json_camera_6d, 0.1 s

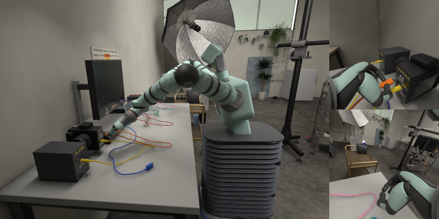R 58 -141 1529, -22 72 65, 87 -15 47, 0, tips 14 32 90, 15 48 92, 5 36 62. L -254 119 806, -67 69 27, 13 -26 96, 3, tips 16 -27 91, 15 -48 92, 6 -38 52. Base. Camera 423, -2 -96 -27
{"right": {"position": [0.058, -0.141, 1.529], "rotation": [-0.440, -0.672, 0.596, 0.869, -0.153, 0.470], "gripper": 0.000, "thumb": [0.014, 0.032, 0.090], "index": [0.015, 0.048, 0.092], "middle": [0.005, 0.036, 0.062]}, "left": {"position": [-0.254, 0.119, 0.806], "rotation": [-0.734, -0.674, -0.084, 0.127, -0.257, 0.958], "gripper": 0.003, "thumb": [0.016, -0.027, 0.091], "index": [0.015, -0.048, 0.092], "middle": [0.006, -0.038, 0.052]}, "base": [0.000, 0.000, 0.000]}

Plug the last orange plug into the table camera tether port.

{"right": {"position": [0.058, -0.141, 1.529], "rotation": [-0.440, -0.672, 0.596, 0.869, -0.152, 0.470], "gripper": 0.000, "thumb": [0.015, 0.032, 0.091], "index": [0.015, 0.047, 0.092], "middle": [0.005, 0.036, 0.062]}, "left": {"position": [-0.254, 0.119, 0.806], "rotation": [-0.734, -0.675, -0.078, 0.135, -0.257, 0.957], "gripper": 0.000, "thumb": [0.016, -0.038, 0.085], "index": [0.018, -0.037, 0.085], "middle": [0.006, -0.039, 0.052]}, "base": [0.000, 0.000, 0.000]}
